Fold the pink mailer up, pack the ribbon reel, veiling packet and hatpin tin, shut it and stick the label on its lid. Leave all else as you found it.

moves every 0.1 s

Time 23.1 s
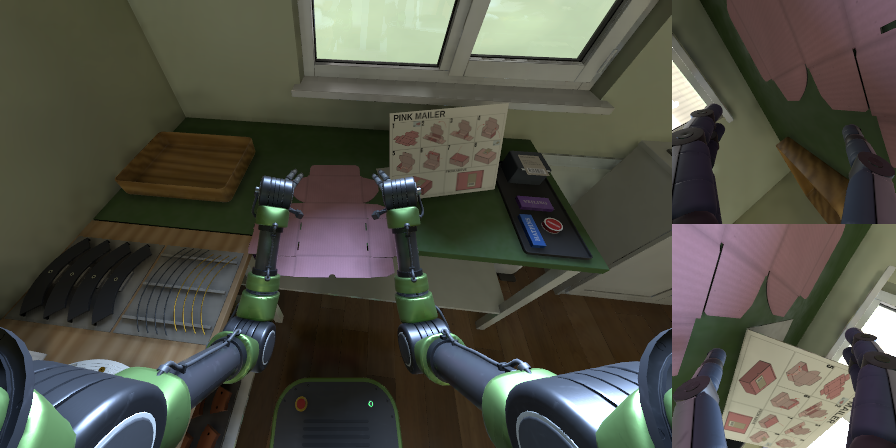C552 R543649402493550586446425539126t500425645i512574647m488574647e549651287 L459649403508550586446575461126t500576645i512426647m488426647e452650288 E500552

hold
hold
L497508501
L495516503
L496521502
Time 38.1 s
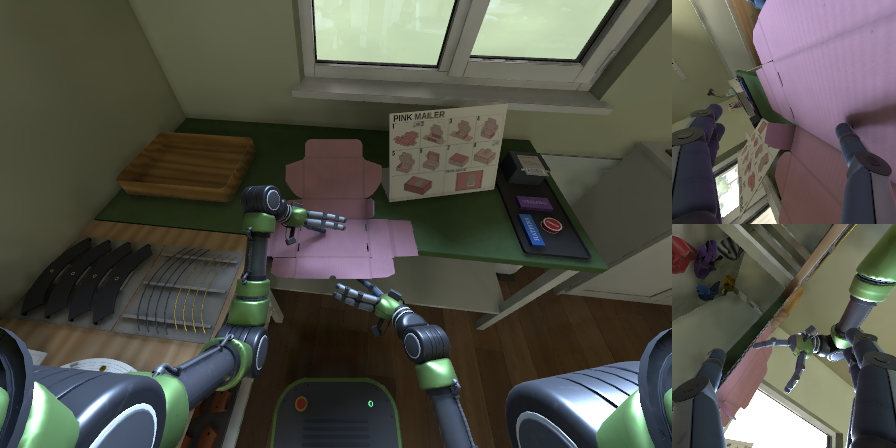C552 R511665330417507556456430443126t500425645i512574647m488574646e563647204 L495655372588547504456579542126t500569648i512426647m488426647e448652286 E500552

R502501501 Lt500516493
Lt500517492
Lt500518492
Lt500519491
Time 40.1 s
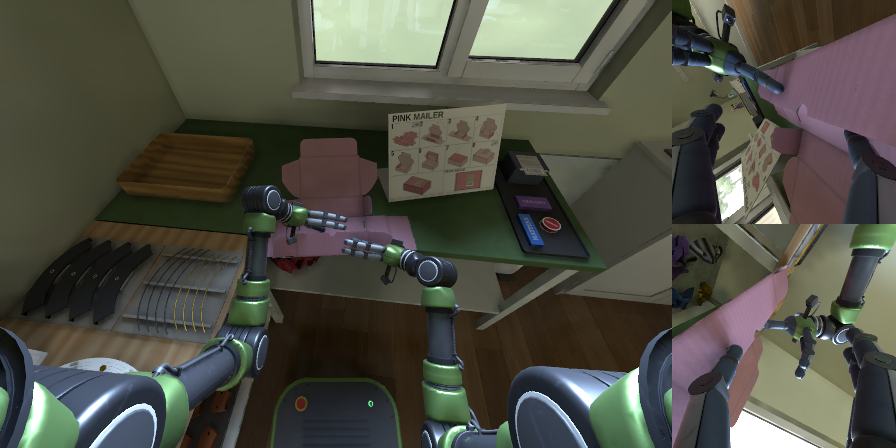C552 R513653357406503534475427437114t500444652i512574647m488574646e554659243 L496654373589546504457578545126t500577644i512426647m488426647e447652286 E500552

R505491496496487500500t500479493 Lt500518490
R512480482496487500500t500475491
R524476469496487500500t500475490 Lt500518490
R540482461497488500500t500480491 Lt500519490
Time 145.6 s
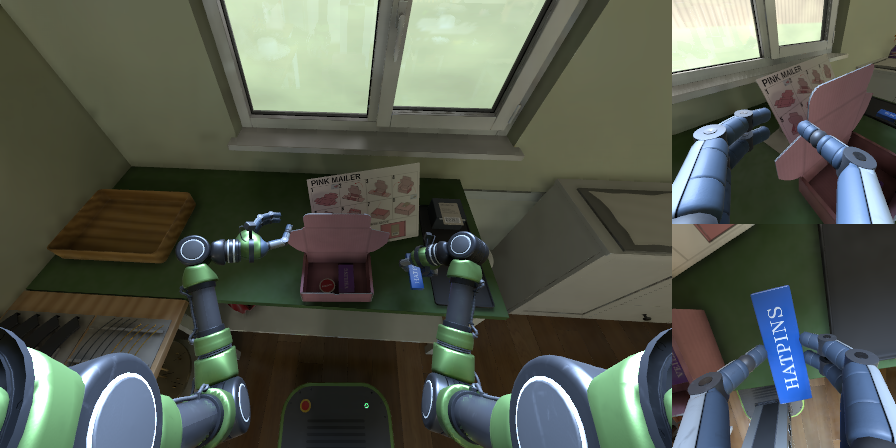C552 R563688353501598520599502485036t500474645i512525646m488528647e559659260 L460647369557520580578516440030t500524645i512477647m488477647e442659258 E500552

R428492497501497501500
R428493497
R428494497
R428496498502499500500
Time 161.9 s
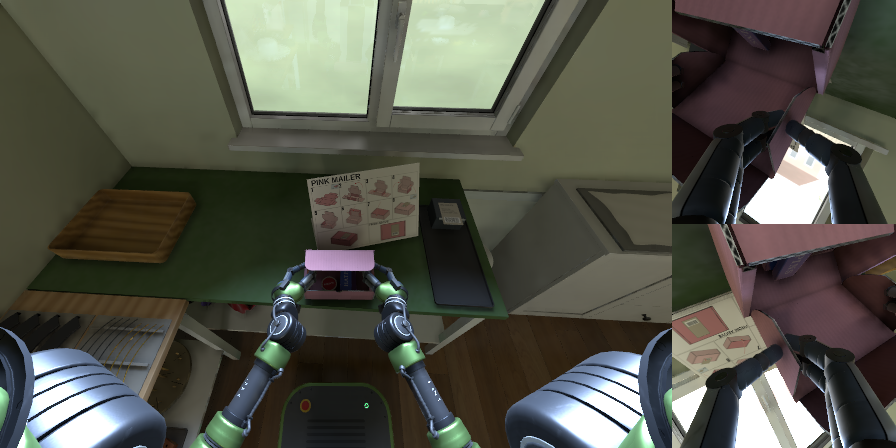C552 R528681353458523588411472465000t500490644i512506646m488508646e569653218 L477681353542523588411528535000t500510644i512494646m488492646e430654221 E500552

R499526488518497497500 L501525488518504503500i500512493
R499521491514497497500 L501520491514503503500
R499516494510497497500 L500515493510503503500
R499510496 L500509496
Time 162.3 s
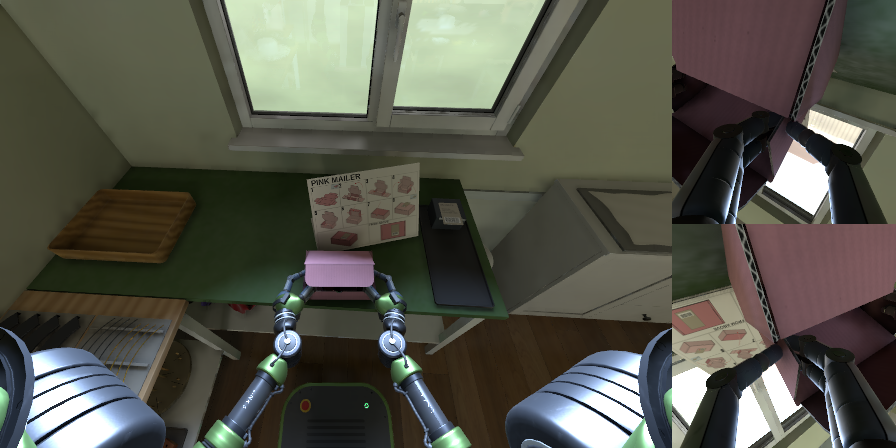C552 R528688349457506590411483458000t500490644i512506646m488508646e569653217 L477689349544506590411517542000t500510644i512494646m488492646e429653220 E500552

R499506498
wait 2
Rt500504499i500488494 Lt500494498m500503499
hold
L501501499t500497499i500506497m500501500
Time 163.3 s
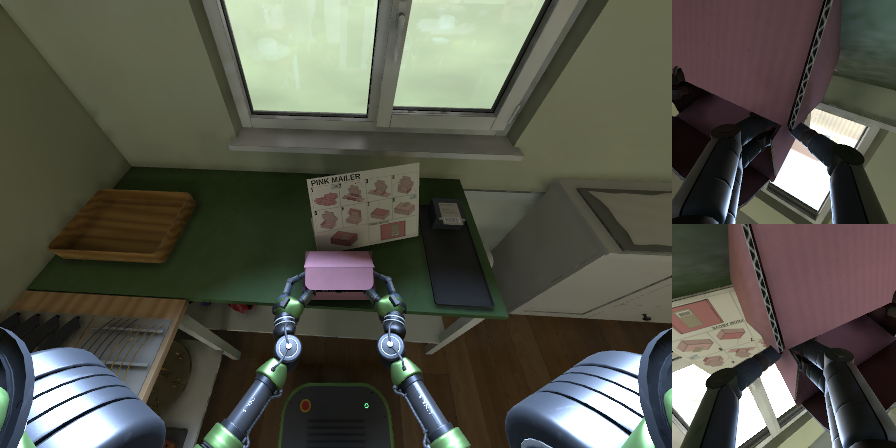C552 R528689349456504590411485457000t500490644i512505646m488508645e569653218 L477690347544504589411515543005t500513645i512492646m488491646e428653220 E500552

L493498470t500508500i500490500m500491500
L489498463t500517500i500482501m500483501
L484498461t500519499i500482500m500484500
L477497467i500487500m500488500
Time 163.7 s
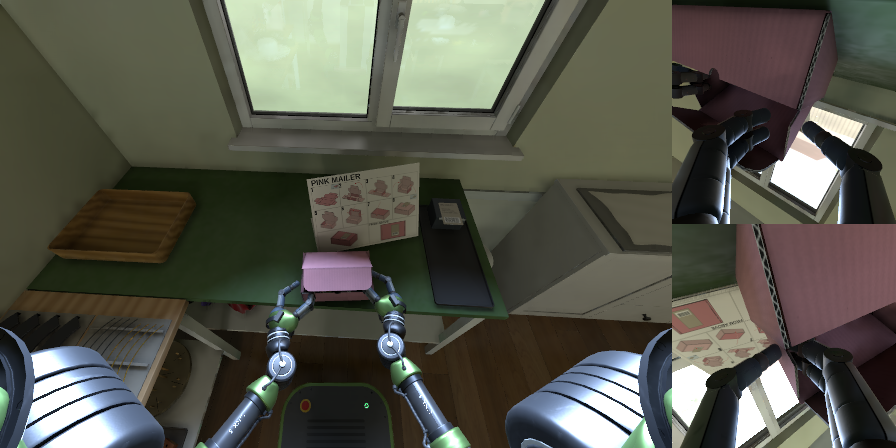C552 R528689349456504590411485457000t500489644i512504645m488508646e569653218 L473689336545505589411515543040t500532645i512475646m488475646e422649214 E500552

L469494478t500503500i500494500m500494500
L470487488498501504500t500497500
L477476494493501509500t500496501
L488467498489503514500
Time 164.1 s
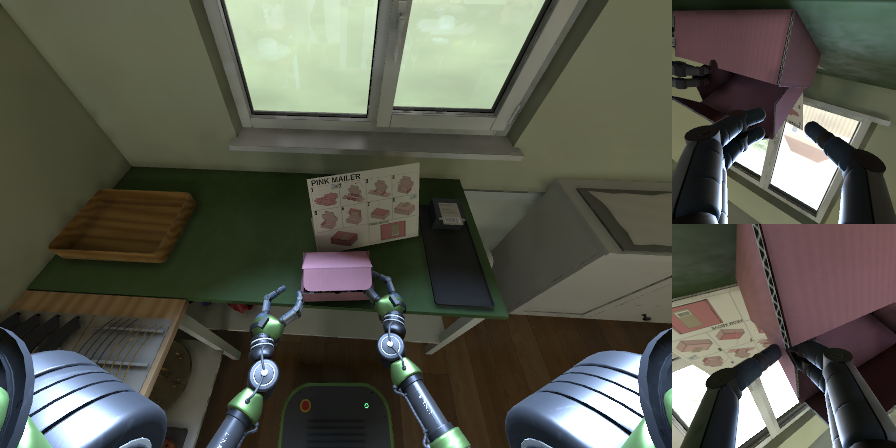C552 R528689349456504590411485457000t500490644i512504645m488508646e569653218 L465686332545509589411513544043t500532645i512471646m488471647e425644202 E500552

L496462500487504517500
L503462502487506518500t500499500
L508463503487508518500
L516465506485510518500
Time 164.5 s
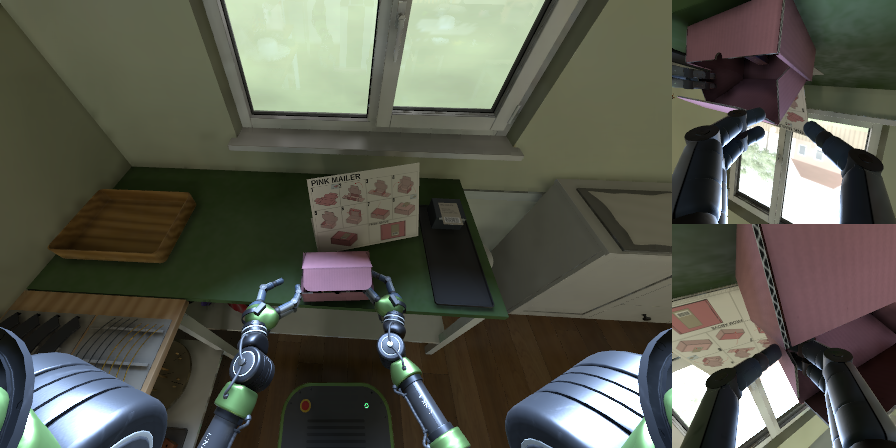C552 R528689349456504590411485457000t500489644i512504645m488508646e569653218 L465673332546532583412502548042t500530645i512471646m488471647e426641197 E500552

L524468511483512518500
L535472515480515519500
L545477519477518520500
L552482520475520520500
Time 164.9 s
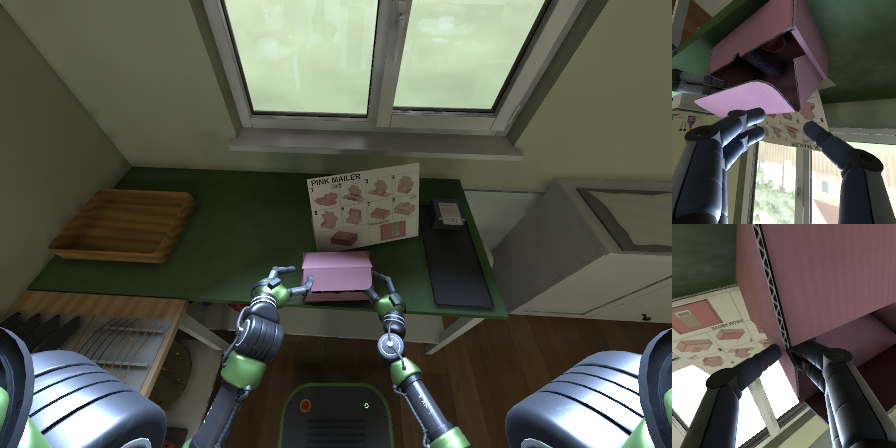C552 R528689349456505590411485457000t500489644i512504645m488508646e569653218 L474665336547555569419497558042t500530645i512471646m488471647e428649210 E500552

L555486520474521519500
L556489520474522518500
L556492519474522518500
L555494519474522518500
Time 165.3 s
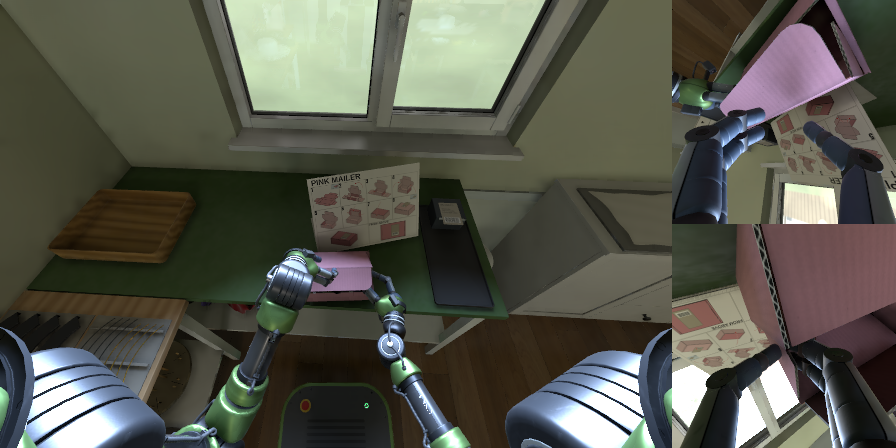C552 R528689349456505590411485457000t500490644i512504645m488508646e569653218 L494662343545582535437502578042t500530645i512471646m488471647e440659241 E500552

L555494519474522517500
L546501515478519514500
L531514509485512509500
L516524503
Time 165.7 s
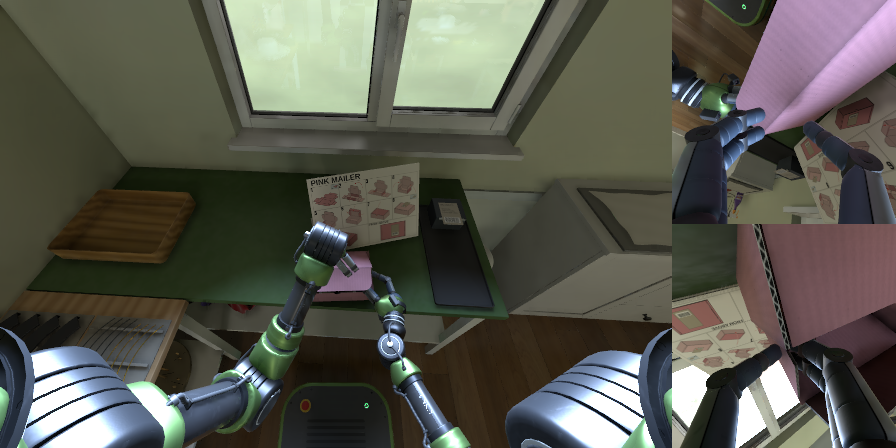C552 R528689348456505589411485457000t500490644i512504645m488508646e569653217 L506663347536593508451512586042t500530645i512471646m488471647e456657266 E500552

L506526501
L501521500
L500514501
L499508501
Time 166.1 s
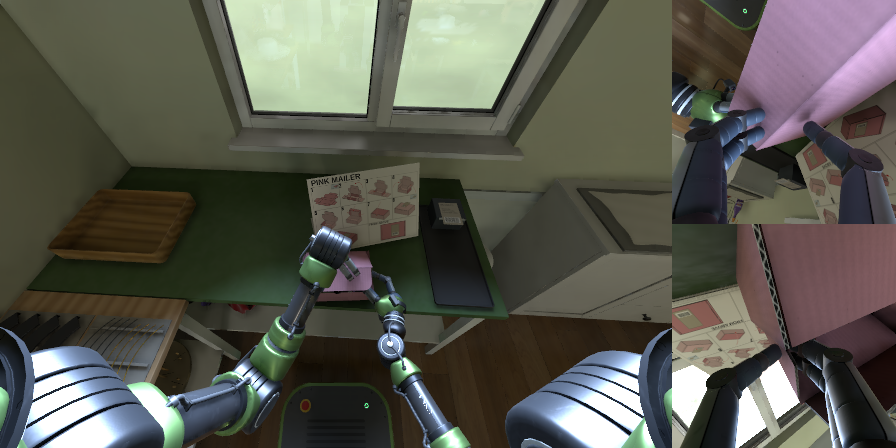C552 R528689349456505589411485457000t500490644i512504645m488508646e569653218 L508671347535593505452513587042t500530645i512471646m488471647e456657266 E500552

hold
hold
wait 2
R500500498t500502499i500495497m500498499
R500500497t500499500i500499500m500499500
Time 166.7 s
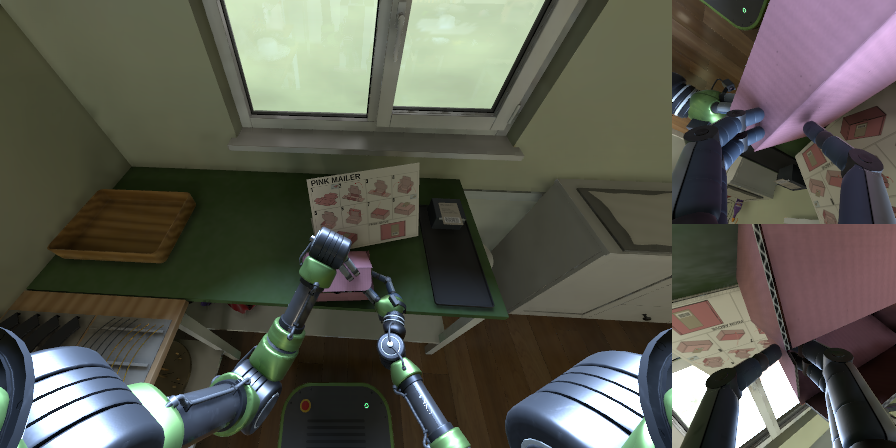C552 R528690348456505589411485457000t500489644i512505645m488509646e569653218 L508672348536593505452513587043t500530645i512470646m488471647e455657265 E500552

R501500492t500498500i500501500m500502500
R502499485t500497500i500503500m500503500
R505498475t500497500i500504500m500504500
R509496466t500492500i500512500m500508500
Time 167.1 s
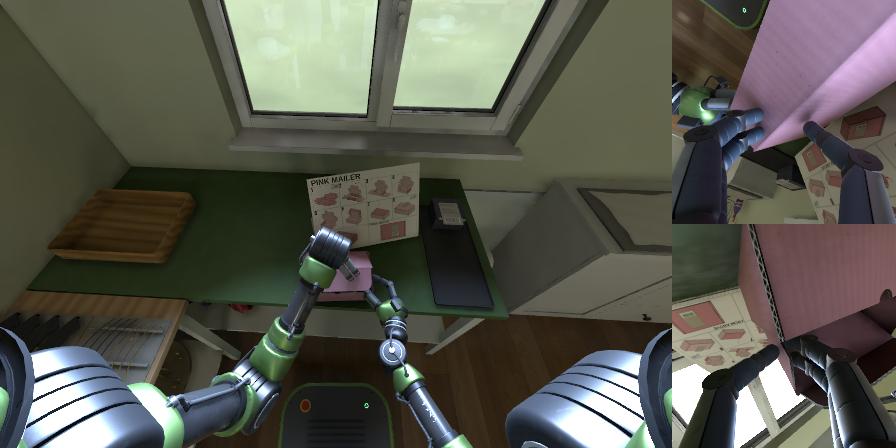C552 R529690343456505589411485457008t500486644i512508646m488512646e571651215 L508672347536593505452514587043t500530645i512470646m488471647e455657265 E500552

R515497461t500484501i500521500m500516501
R520497464500500500500i500520500m500516500 Li500502500
R525497482494501497500i500513501
R527497503488503495500m500505500
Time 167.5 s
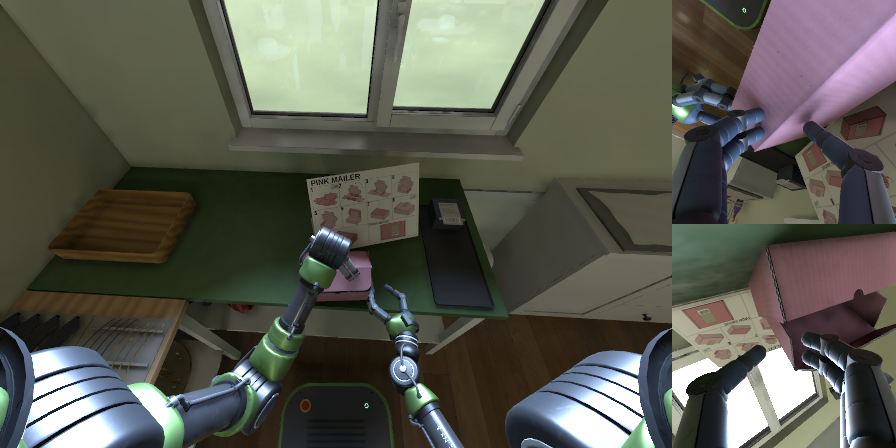C552 R535689334456509589411485458040t500471645i512528646m488528646e574646205 L508672348536593505452513587042t500530645i512471646m488471647e455657265 E500552

R525497520484502494500t500498500
R521497528484501494500 Li500501501
R516498532486498495500
R512499533488496496500
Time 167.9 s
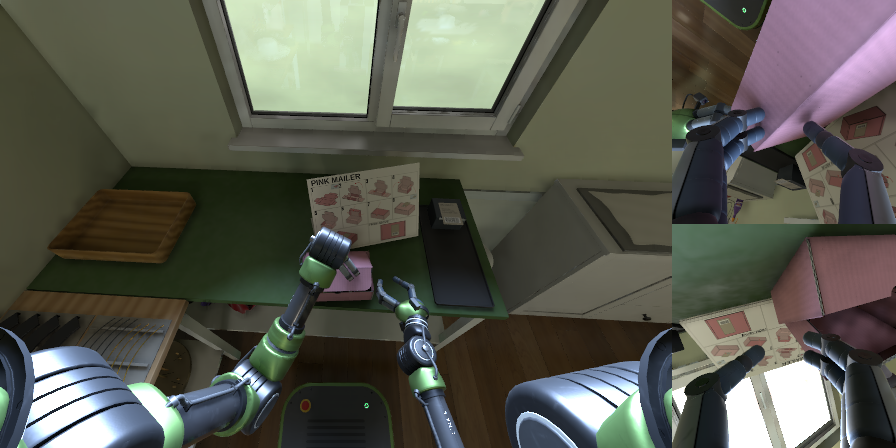C552 R543689343458527587409483462042t500470645i512529647m488529647e563648205 L508671348536593505452513587042t500530645i512471647m488471647e455657265 E500552

R507500533489494498500 L500500499
R502500531489492499500
R498500527490489501500 Li500501499
R496500522491486503500
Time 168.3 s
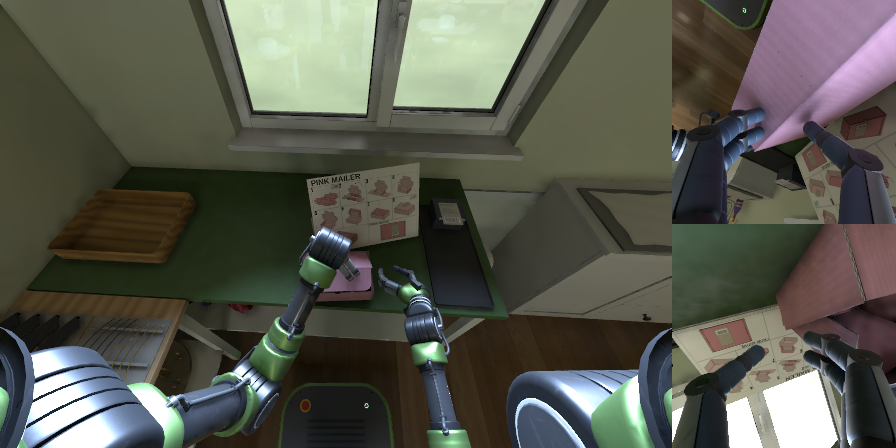C552 R544690353451537579413479456042t500470645i512529647m488529647e556653214 L508672347536593505452513587042t500530645i512471647m488471647e455657265 E500552

R495500515492483505500
R494498509494480507500
R492497503496478508500
R489497499498477509500
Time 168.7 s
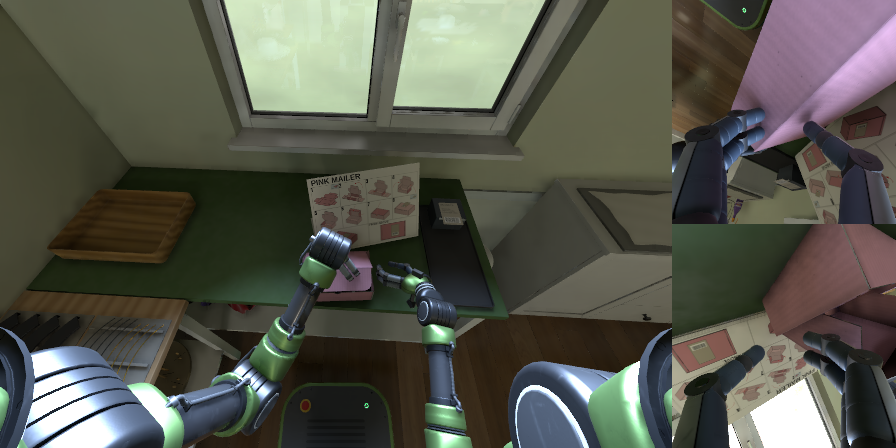C552 R542690356433537565425469441042t500470645i512529647m488529647e551656224 L508672347536593505452513587042t500530645i512471647m488471647e455657265 E500552

R485500499500483507500
R483505501
R485510501
R490512501
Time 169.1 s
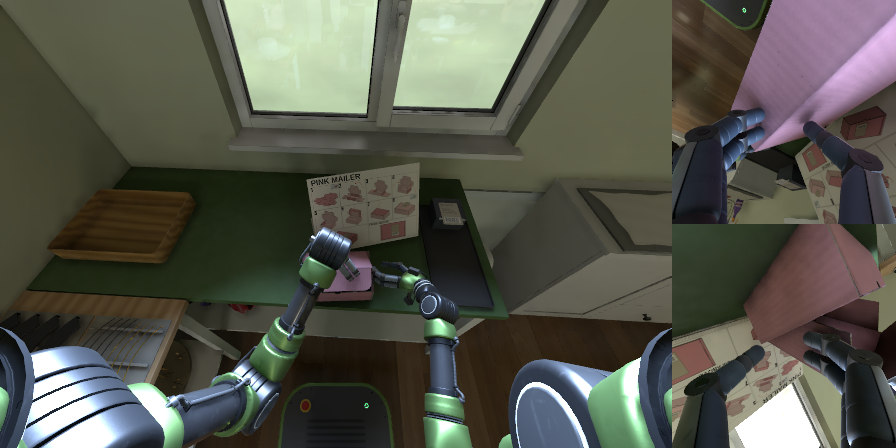C552 R537691356425534556434466433042t500470645i512529647m488529647e551657228 L508672347536593505452513587042t500530645i512471647m488471647e455657265 E500552

R495513499
R499511499
R501508499
hold
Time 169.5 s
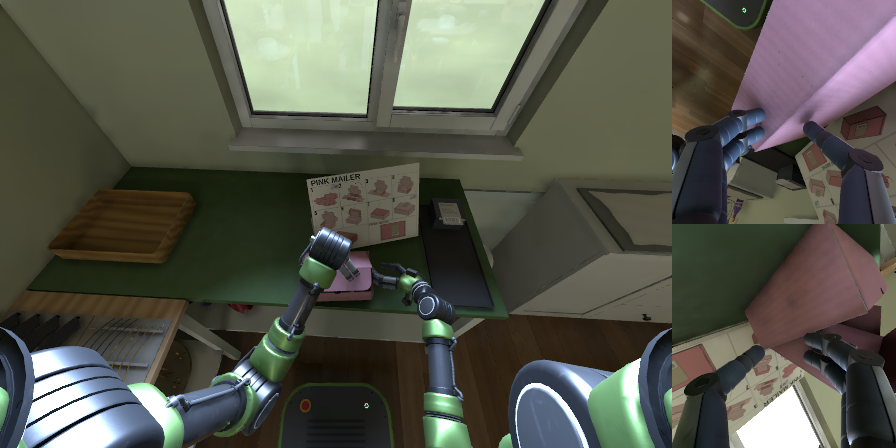C552 R536694356424533556435465433043t500470645i512530647m488529647e551657229 L508672347536593505452513587042t500530645i512471646m488471647e455657265 E500552

Ri500499500
hold
Ri500497500
hold
Ri500496499 L498500499503504500500i500500501
L495501498507511499500
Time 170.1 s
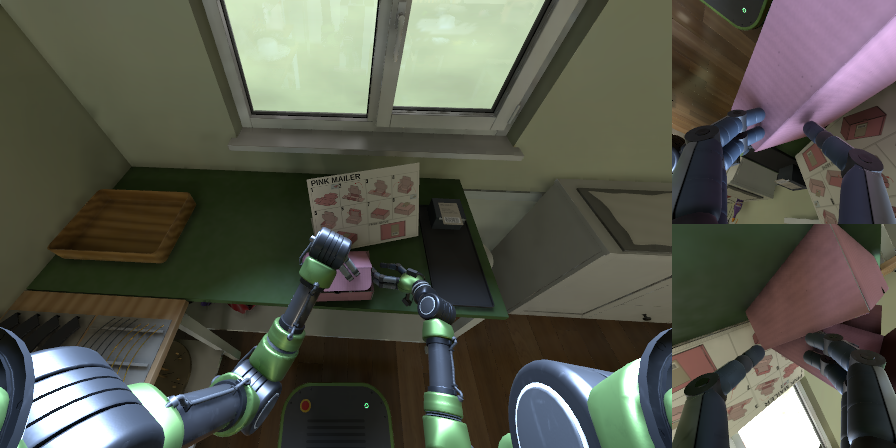C552 R537694357424533557435465433044t500470645i512532647m488529647e551657229 L508671347536593505453513587042t500530645i512471647m488471647e455657265 E500552

Ri500495499 L491503496511517499500
L489504495513521499500i500501500
R498504497i500494500 L490503495513518499500i500502499
Ri500494500 L493502496511512499500
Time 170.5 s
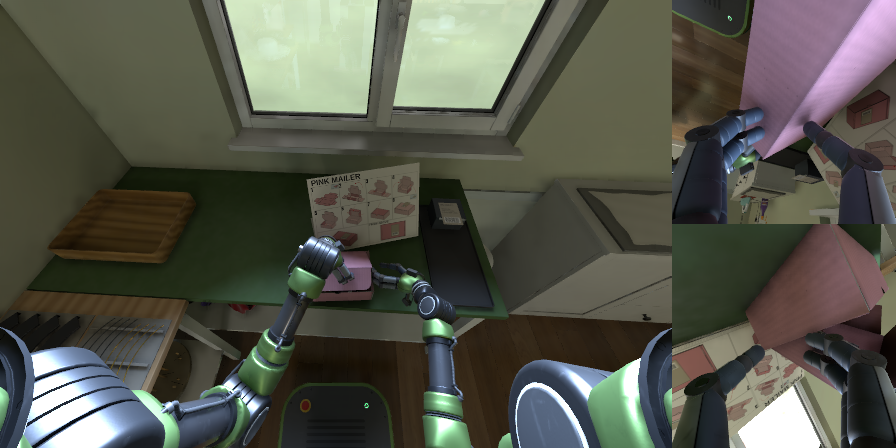C552 R537694357424533557435465433043t500470645i512531646m488529647e552657230 L506672346538592509471502596043t500530645i512469647m488471647e450659258 E500552

Ri500494500 L497502497509501499500i500503499
Ri500494500 L501501499506490499500
Ri500494500 L504501499503481499500
L506500501502476498500
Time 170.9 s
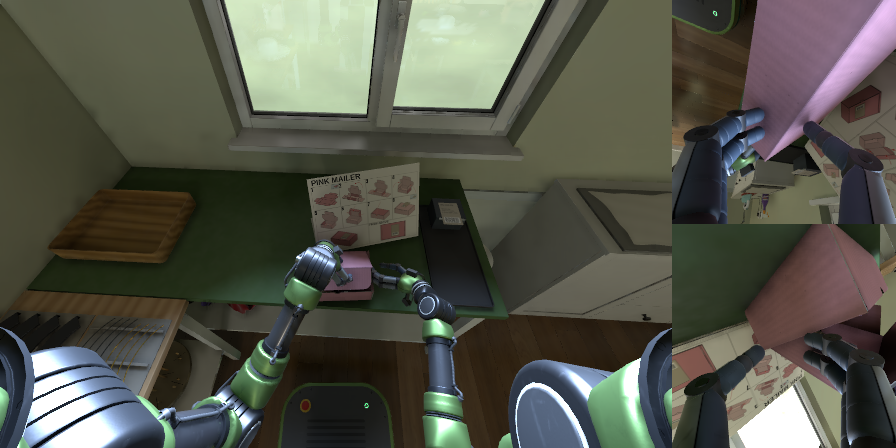C552 R537694357424533556435465433043t500470645i512530647m488529647e552657230 L505673346538591518466495594043t500530645i512470646m488471647e448659254 E500552

Ri500494499 L507502500505478498500i500503500
L505504499512485499500
Ri500493499 L503506497519492499500
L501507496524497500500
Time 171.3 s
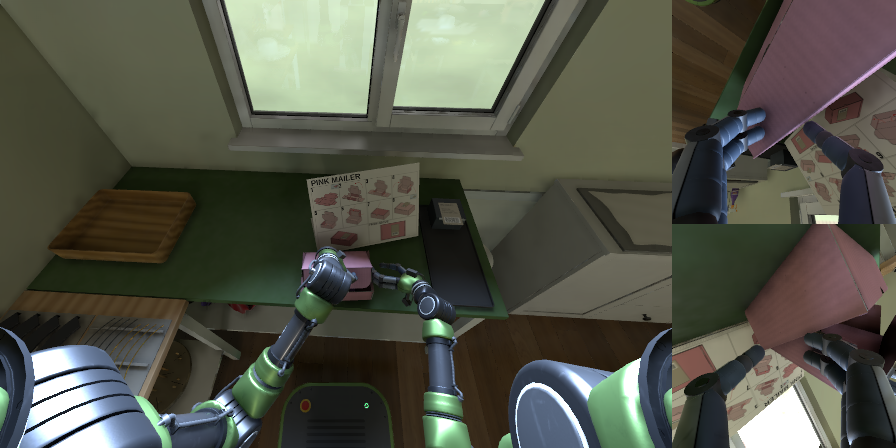C552 R536694357424533556435465433043t500470645i512530647m488529647e551657230 L507673346535588531449490585042t500530645i512471646m488471647e446659250 E500552

L500509496526499500500i500501500
L500510496527500501500
L499511496527502502500
L499511497525505504500
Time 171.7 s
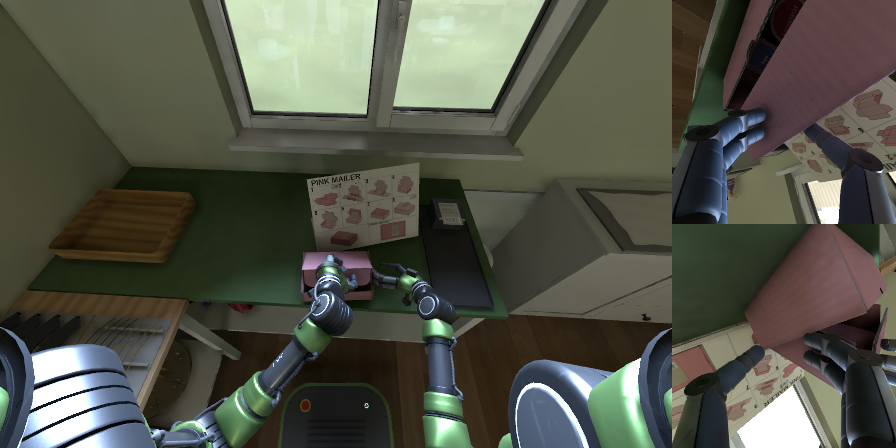C552 R536694357424533557435465433043t500470645i512529647m488529647e552657230 L507676346533574558447464577042t500530645i512472646m488471647e437659242 E500552

Ri500493499 L498510498523509507500
L497510498521511510500
L496509498520513512500i500501500
L495510499520514513500i500501500
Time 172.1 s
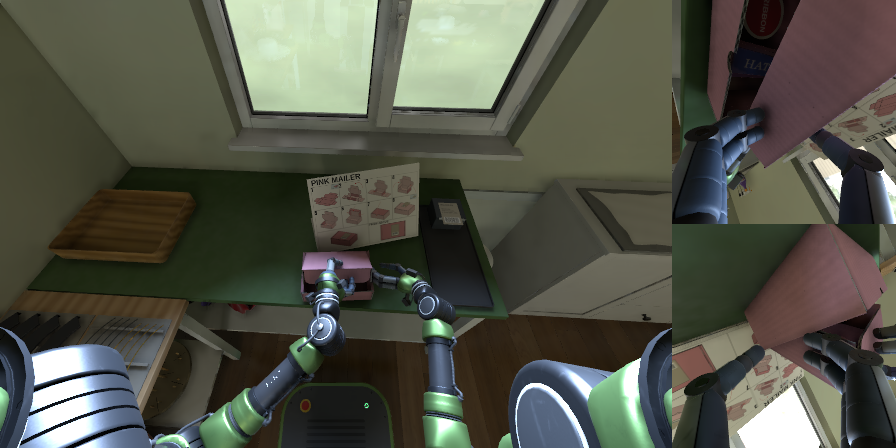C552 R536694357424533556435465433043t500470645i512529647m488529647e552657230 L506678345534561571459441570043t500531646i512471646m488471647e430657236 E500552

L494510499520514513500
L494510499519514513500
L495513498520511512500
L496517496522507509500t500498500
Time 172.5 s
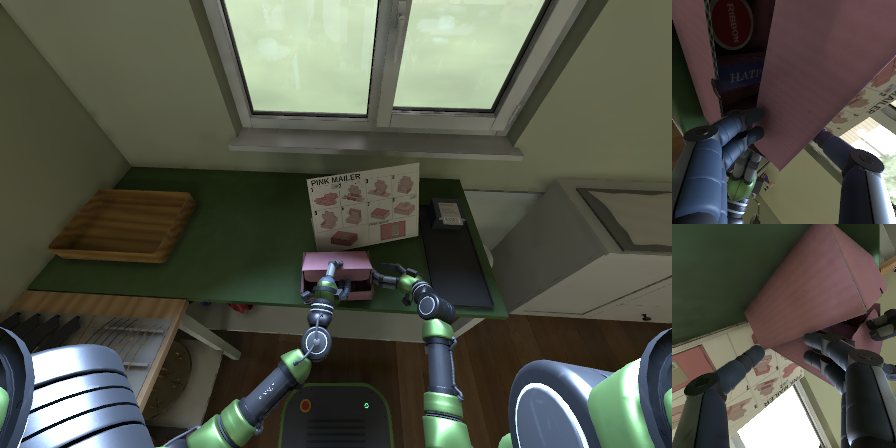C552 R536694357424533557435465433043t500470645i512529647m488529647e552657230 L504680345537550578478423560045t500532646i512470647m488471647e426656231 E500552

L498520494522503505500
L500520493520502502500t500497500i500503500
L502515493512499497500
L503509494503495491500t500496499
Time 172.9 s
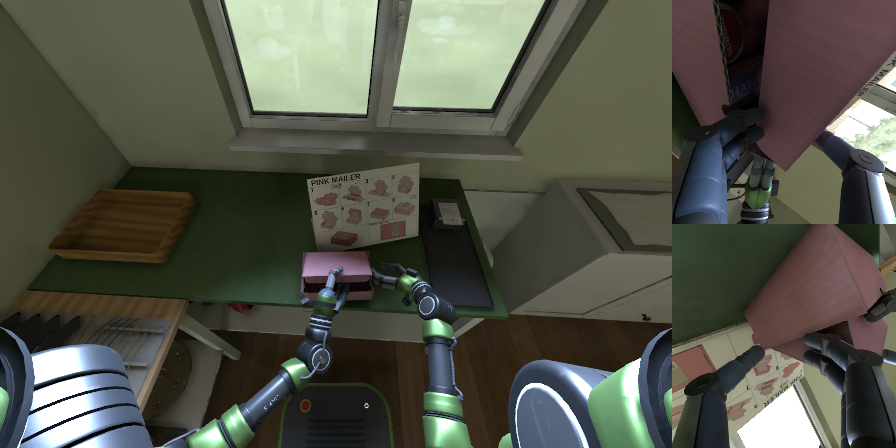C552 R537694357424533556435465433042t500470645i512529647m488529647e552657230 L504685343538534586483411542045t500533646i512472647m488471647e426656232 E500552

Ri500493499 L505505495494492486500t500494499
R500505499i500493499 L507504496490490482500
L508503497487488480500t500494499i500495501
L507503497487488480500t500494498i500493501
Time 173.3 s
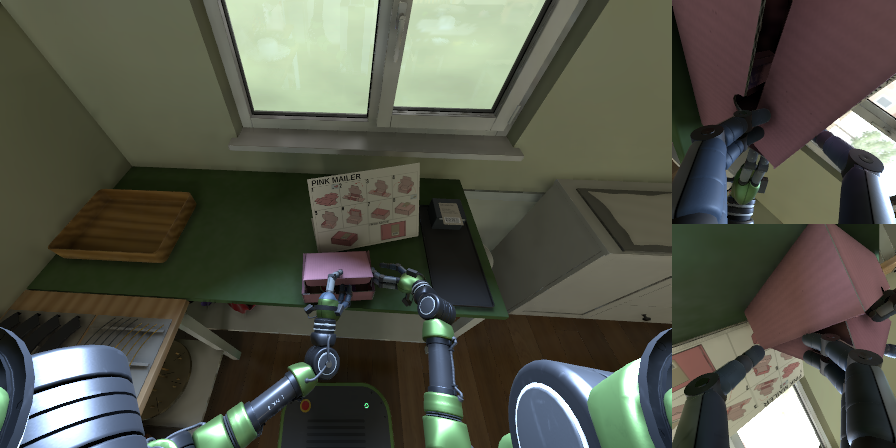C552 R537694357424533556435465433042t500470645i512528646m488529647e552657230 L506686341536534587465419547042t500532646i512476646m488471647e426656235 E500552

L506502498488490483500t500494498i500493501
Ri500494499 L504502499492493489500
hold
Ri500494500
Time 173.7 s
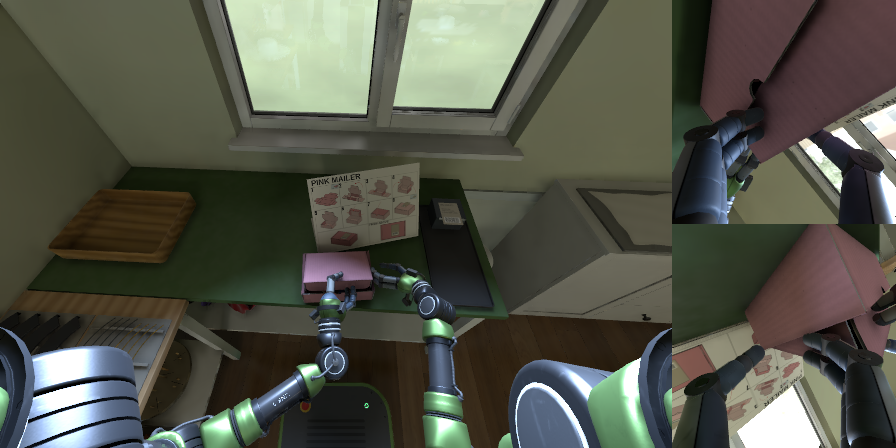C552 R537694357424533556435465433042t500470645i512529646m488529647e552657230 L507686341533538586449430550042t500530645i512470647m488471647e427657238 E500552

hold
Lt500496500
L500501501499500500500
L500500500492500500500
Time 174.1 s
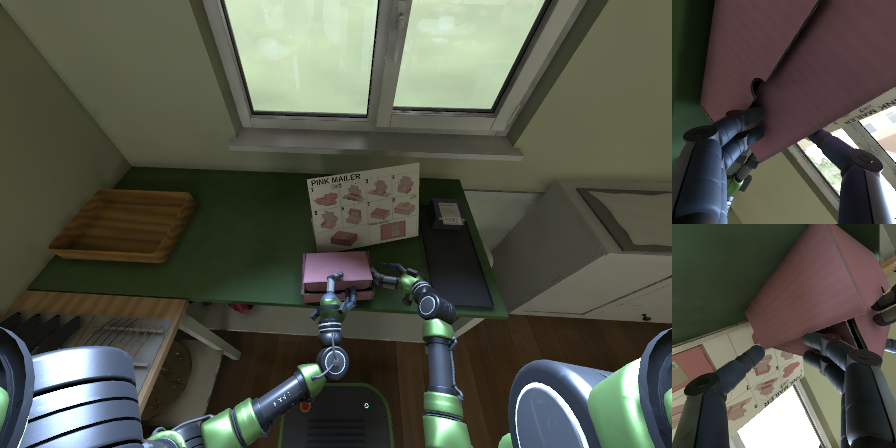C552 R537694357424533556435465433042t500470645i512529647m488529647e552657230 L507686341533538586448431551042t500529645i512469647m488471647e427657238 E500552

L500499500485499500500t500497500i500500501
L500498499479499500500
L500499499476500500500i500502500
Ri500494499 L500501498475500500500t500498500
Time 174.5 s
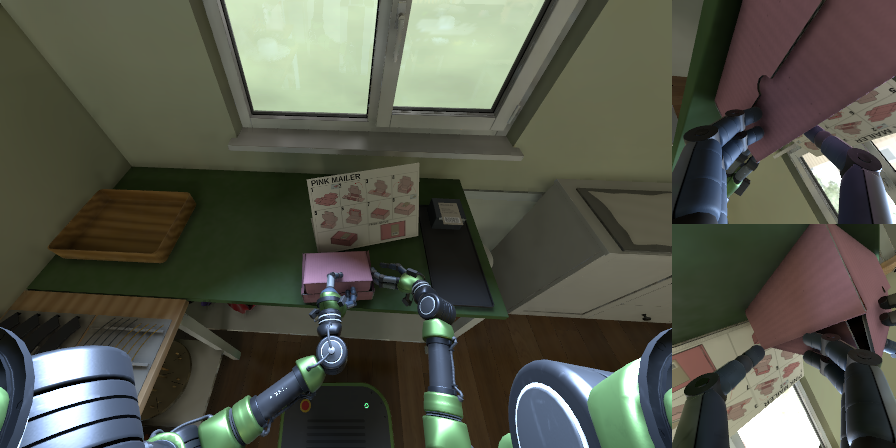C552 R537694357424533556435465433042t500470645i512529647m488529647e552657230 L507686340533554578448441562043t500529645i512468648m488471647e427657237 E500552

R499504499500499498500 L500504498475500500500i500503499
R498500499500498498500 L501508497475500500500t500499500
R499494499500497498500i500495499 L501511497477500500500
R506488498 L501515497483501500500t500500499
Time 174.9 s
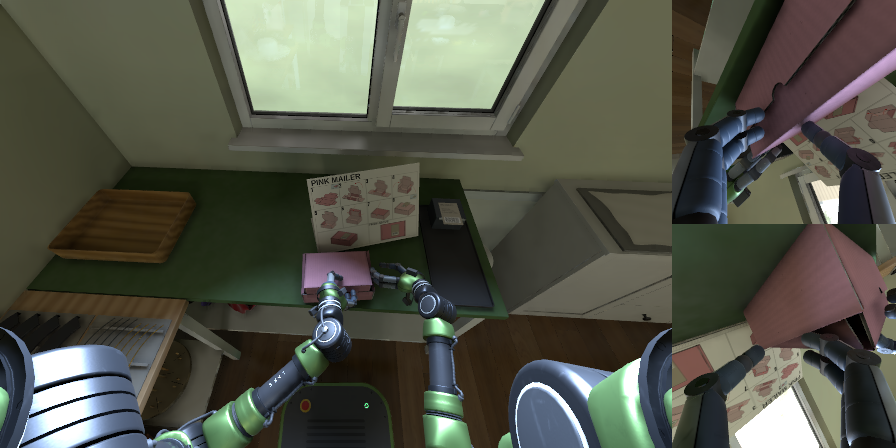C552 R536693356424534555436465432041t500470645i512527646m488529647e552657230 L507689338533574559448462577040t500528645i512471647m488471647e431657238 E500552

R516483499500500501500 L501517497t500501500
R529486508498508508500i500501500 L500518498
R540492519496517517500i500504500 L500518498t500501500
R548499528494523523500i500504501 L500515499t500501500
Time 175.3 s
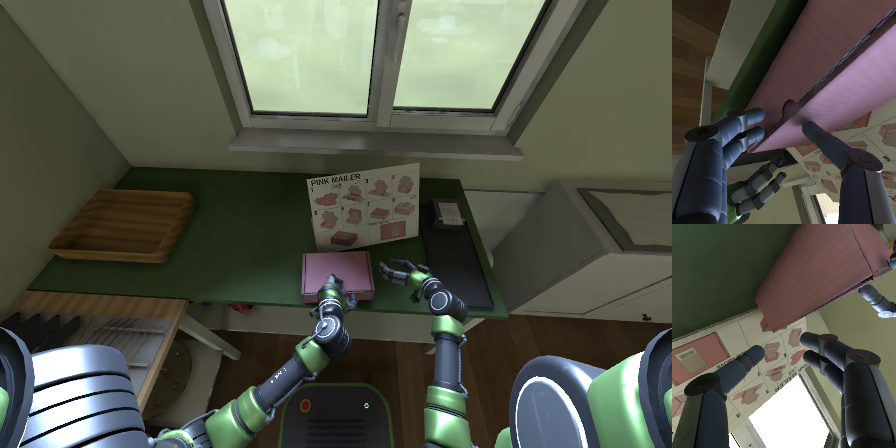C552 R544689358425530559434460437041t500470645i512526646m488529647e550658232 L507694338533577554448467579041t500529645i512471647m488471647e432658238 E500552

R553501533493526527500 L500511499
R555503533493526528500
R556503533493527528500i500501500 Lt500501501
R557503532494527528500 L499504500
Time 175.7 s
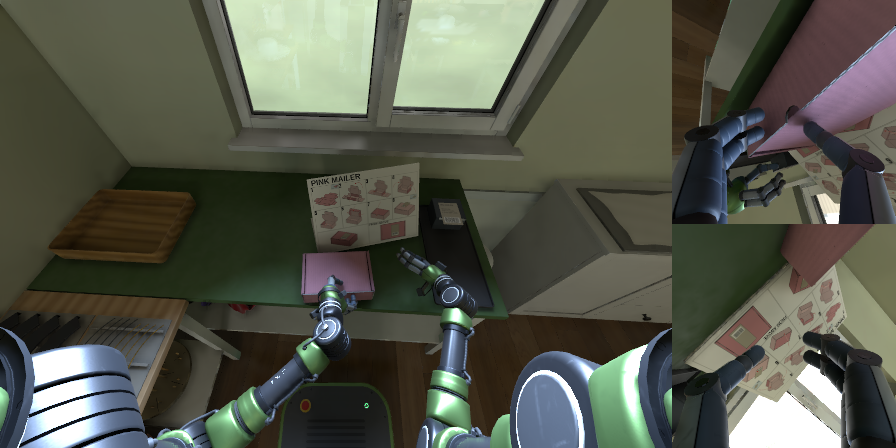C552 R561690370438514577436435460042t500470645i512529647m488529647e552659241 L507696338533577555449466579043t500530645i512471647m488471647e431658238 E500552

R558504531494526529500
R559504530494526529500
R560504530495526529500
R561504529495526529500
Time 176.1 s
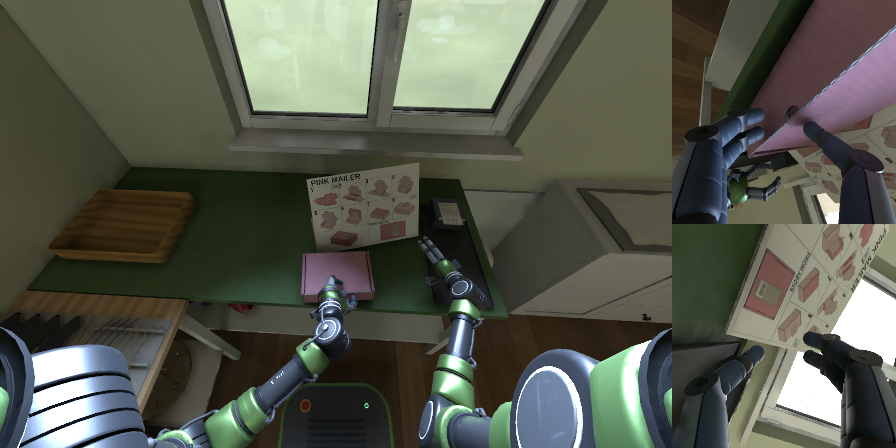C552 R583691381463501593454413483042t500470645i512529647m488529647e555659250 L507696338533577555449466579043t500530645i512471647m488471647e431658238 E500552

R561505528496526530500
R561506527496526530500
R560507526496525529500
R555507523496523527500
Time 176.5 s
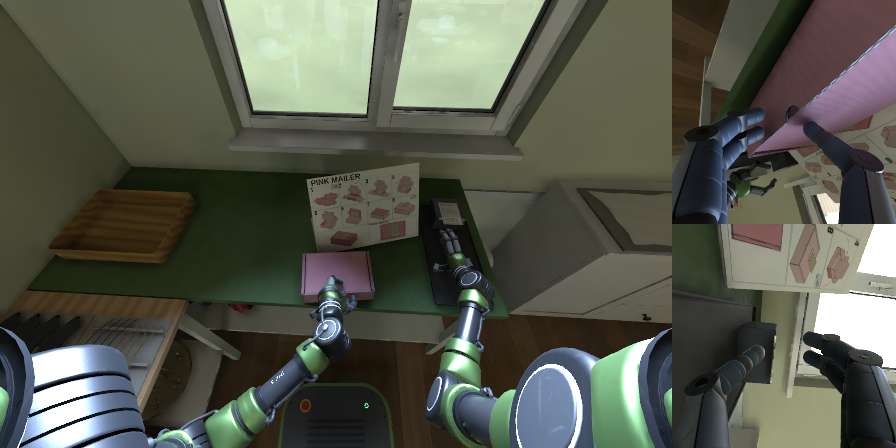C552 R603693390491498600483402496042t500470645i512529647m488529647e561658260 L507696338533577555449466579043t500530645i512471647m488471647e431658238 E500552

R546506518497520523500 Lt500500501
R530505512498514515500
R516502506499508508500
hold
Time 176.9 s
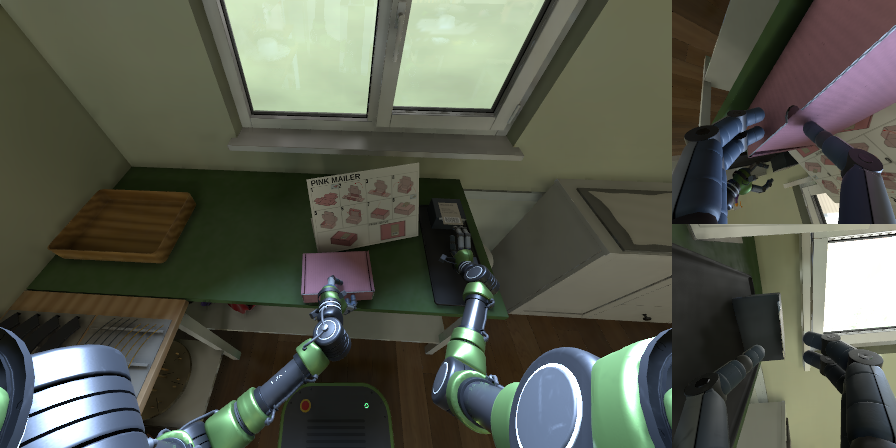C552 R613694394506499600500400499042t500470645i512529647m488529647e566657267 L507696338533577555449466579043t500530646i512471647m488471647e431658238 E500552

hold
hold
hold
R500500511t500505500i500495500m500495500 L499499500t500491500i500509500m500508500
R500500522 L499494500t500498500i500502500m500502500
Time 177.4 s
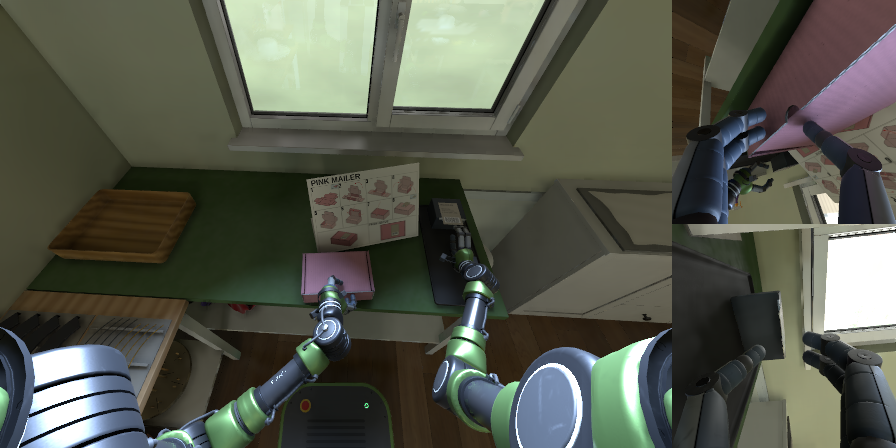C552 R614694396506499600500400499038t500472645i512527647m488527647e566657268 L507695338533577555449466579038t500529646i512474647m488474647e431658238 E500552

R501499529i500495500m500495500 L497483499t500489497i500507498m500507498
R501499528t500504500i500495500m500495500 L493473500498499498500t500480493i500513496m500514496
R501498520t500504500i500495500m500495500 L484469511495499495500t500476490i500518494m500518494
R500498513t500504500i500495500m500495500 L475472525492499492500t500502502i500499501m500499501
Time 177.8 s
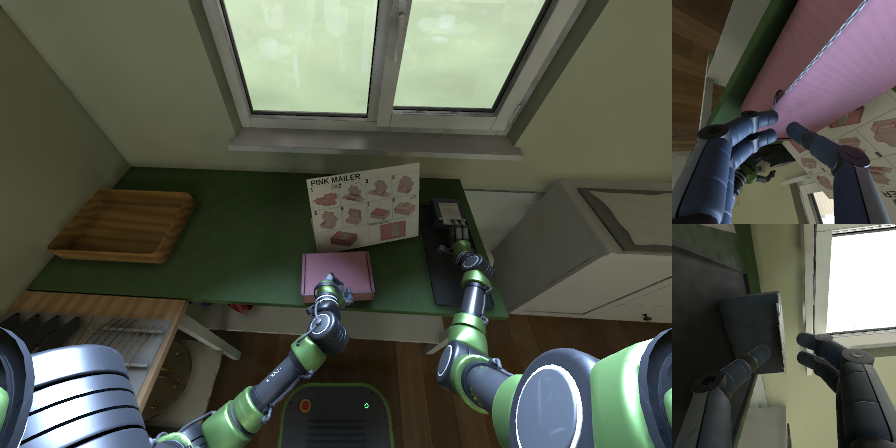C552 R614694403506499600500400499029t500476645i512522647m488521647e569654274 L505689338534578553448469579009t500511640i512485643m488486643e431657236 E500552

Rt500504500i500495500m500495500 L468478539489499490500t500508505i500495503m500495503
R499499504t500504500i500495500m500495500 L465484547488499489500t500502503i500500502m500500502
Rt500504500i500495500m500495500 L463490550488499488500t500503503i500500502m500500502
R500499500t500504500i500495500m500495500 L463493551488499488500t500497500i500503500m500503500
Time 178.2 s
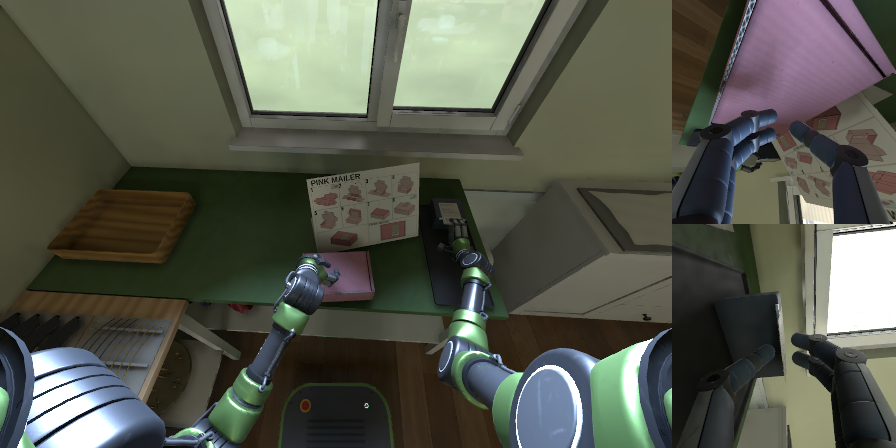C552 R614694405506500600500400500017t500482645i512516647m488515647e570654277 L493684353544580542444488582015t500516645i512484646m488484646e439659239 E500552

Rt500504500i500495500m500495500 L462495551489499488500t500504502i500499501m500498501
Rt500504500i500495500m500495500 L464496548489499488500
R499498498t500504500i500495500m500495500 L473497534
R499497499t500504500i500495500m500495500 Lt500501500i500499500
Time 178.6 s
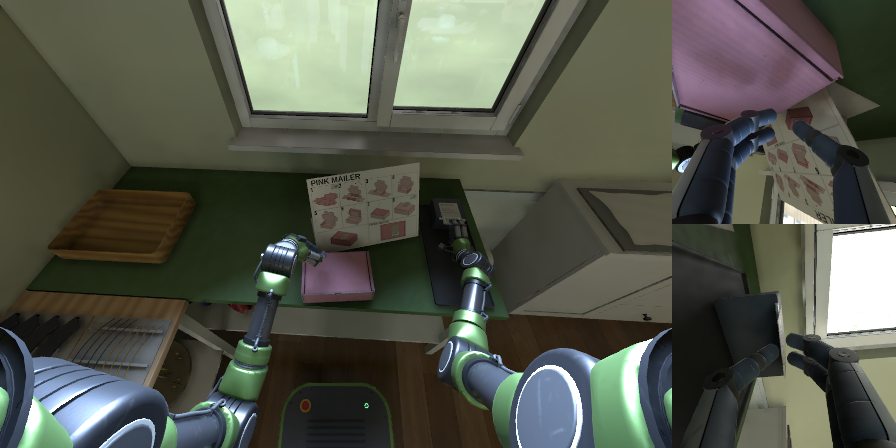C552 R614694405506500600500400500008t500486645i512511647m488510647e570654276 L484683366552578534443503582018t500518646i512483647m488483646e445659251 E500552

R499494499t500504500i500494500m500495500 L494499506499500498500
R499490498t500504500i500495500m500495500
R499484498t500504500
R499478499t500504501 L500499499
